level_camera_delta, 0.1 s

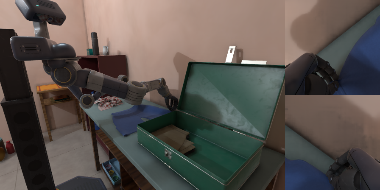R 183 405 1001, 0 100 0, 82 0 58, 0, tips 14 51 120, 22 55 125, 5 56 124, -13 51 122, -28 54 109. L -51 404 1165, 0 100 0, -81 0 -58, 0, tips 17 -44 122, 22 -59 125, 4 -58 125, -12 -53 122, -28 -55 109. Base. Camera 450, -1 28 96, 100 3 0

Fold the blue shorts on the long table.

R499500501500500500501t504516491i498486494m500495498r500500500l500500500 L500500500500500500500t502480490i499515494m500507496r500499500l500500500 B500500500
